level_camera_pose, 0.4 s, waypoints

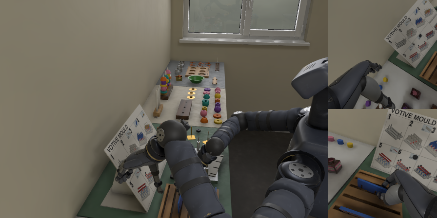R 67 763 893, -11 93 -36, -97 -1 26, 0, tips 15 38 124, 16 55 125, 6 44 70, -10 41 61, -21 40 56. L -65 535 671, 0 100 0, 85 0 -52, 96, tips 15 12 123, 21 -106 124, 4 -106 125, -13 -107 122, -28 -104 102. Base. Camera 813, 0 41 91, 100 1 0
R517691473489593464403499526000t500500500i500500500m500500500r500500500l500500500 L484634418500600500585500448096t500500500i500500500m500500500r500500500l500500500 B500500500

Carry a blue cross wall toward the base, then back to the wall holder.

R517693473490593465403499526000t500503499i501497499m500500501r500499501
